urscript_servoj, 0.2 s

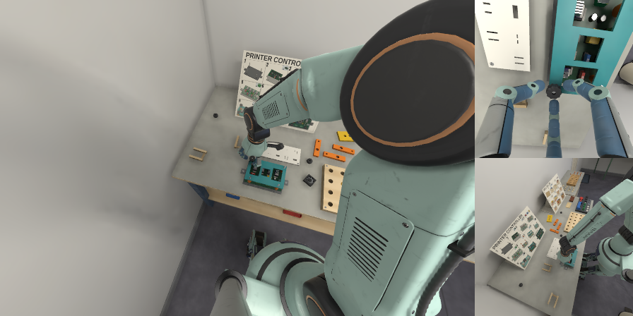R joints -35 24 117 -7 34 -116, 343 252 72, 0 1 -100, -92 39 0, 34, tips 0 -25 147, 22 13 147, -21 13 146. Torso joints 288. Base. Camera 32 227 669, 44 13 -89, 28 -96 0
servoj([-0.6113, 0.4206, 2.0346, -0.1182, 0.5867, -2.0310])
rq_move(193)
set_thumb([0.000, -0.025, 0.147])
set_index([0.022, 0.013, 0.147])
set_middle([-0.021, 0.013, 0.146])
set_torso([0.288])
set_base([0.000, 0.000, 0.0000])

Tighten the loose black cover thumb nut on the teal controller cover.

servoj([-0.6119, 0.4184, 2.0395, -0.1174, 0.5823, -2.5422])
